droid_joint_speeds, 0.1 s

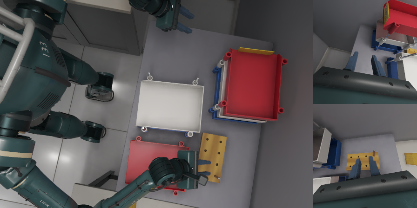R joints 60 36 -53 96 39 -74 -141, 628 -172 148, 69 11 -71, 15 -99 0, 24. L joints 71 71 -64 131 -130 77 62, 486 277 202, 72 2 -69, 4 -100 0, 40. Torso joints 449. Base. Camera 453 -116 1100, -2 12 -99, 98 19 0

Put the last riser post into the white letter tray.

[0.03, -0.26, -0.03, -0.93, -0.11, 0.56, -0.21, 0.78, 0.00, -0.01, 0.00, 0.00, 0.00, 0.01, 0.00, 0.64, 0.000, 0.000, 0.000, 0.00]
